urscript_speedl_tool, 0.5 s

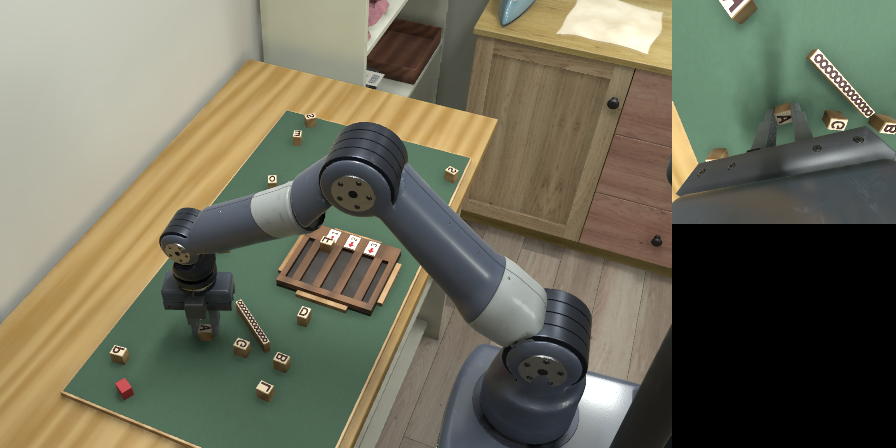R -218 1041 813, 0 100 1, 100 0 -2, 23. Base. Camera 1079, 0 70 72, 100 -1 0

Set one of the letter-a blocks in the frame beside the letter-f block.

speedl(in_tool([0.004, 0.003, -0.061, 0.00, 0.00, -0.07]), a=5)
rq_move(233)
set_base([0.000, 0.000, 0.000])
